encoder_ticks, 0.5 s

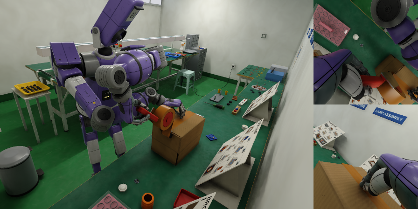R joints 75 -9 -91 100 -1 -62 65, 337 326 1005, 31 41 -86, 52 68 51, 0, tips 12 48 122, 21 49 125, 4 52 126, -12 47 121. L joints 127 -9 -102 60 101 -114 -23, 454 -3 1168, -4 92 -40, -3 40 92, 19, tips 13 -28 124, 21 -62 127, 5 -61 127, -12 -46 120. Torso joints 486. Base. Camera 956 -329 1522, -70 54 -46, 57 82 8
2898,1945,1010,3191,2038,1343,2788,0,12,48,122,21,49,125,4,52,126,-12,47,121,3495,1945,889,2730,3200,751,1789,19,13,-28,124,21,-62,127,5,-61,127,-12,-46,120,486,0,0,2048

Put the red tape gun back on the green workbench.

2892,1948,1006,3184,2039,1346,2791,0,16,48,122,21,45,123,4,47,123,-12,47,121,3483,1987,941,2802,3197,774,1850,3,16,-59,112,20,-36,116,5,-43,119,-12,-45,120,488,0,0,2048
